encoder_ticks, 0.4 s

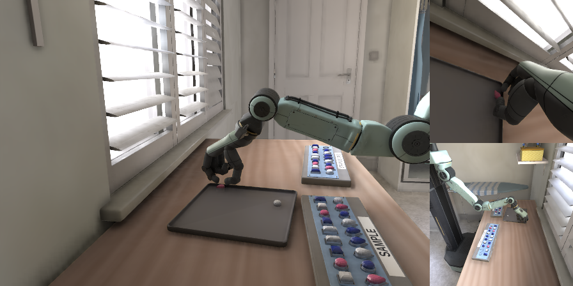R joints -3 33 77 -14 -76 21, 786 12 17, 0 -1 -100, 95 -32 0, 7, tips 22 37 129, 24 75 131, 8 52 90, -13 49 79. Torso joints 533. Base. Camera 534 831 333, 31 -93 -22, -95 -31 -3
2010,2419,2929,1893,1187,2287,7,22,37,129,24,75,131,8,52,90,-13,49,79,533,0,0,2048

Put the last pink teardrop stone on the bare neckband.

2005,2421,2921,1881,1190,2310,7,22,37,129,23,75,131,8,52,90,-13,49,79,533,0,0,2048
